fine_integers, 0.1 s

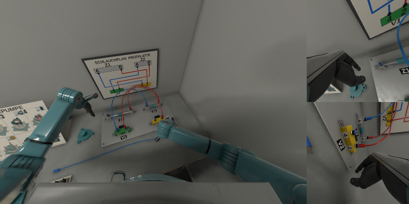R 434 -145 71, 6 -63 -78, 98 19 -8, 10, tips 15 29 124, 15 65 125, 7 44 74. L 471 381 157, -14 -18 -97, -71 -66 23, 10, tips 15 -29 124, 16 -65 125, 6 -44 74. Base. Head 0 49. Camera 101 -4 688, 66 0 -75, 0 -100 0
43369,-14495,7062,16168,20224,-6599,1039,1527,2880,12435,1524,6469,12518,659,4371,7417,47059,38087,15659,26796,-11583,-898,1047,1504,-2895,12438,1557,-6494,12504,637,-4389,7433,0,0,0,-8,8515

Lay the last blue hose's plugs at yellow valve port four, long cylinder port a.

43280,-14259,7105,16151,20202,-6617,1066,1515,2910,12429,1511,6445,12515,654,4367,7423,47003,38409,15565,26773,-11571,-862,1092,1493,-2897,12439,1515,-6604,12563,632,-4382,7347,-1634,4361,-298,-19,8508
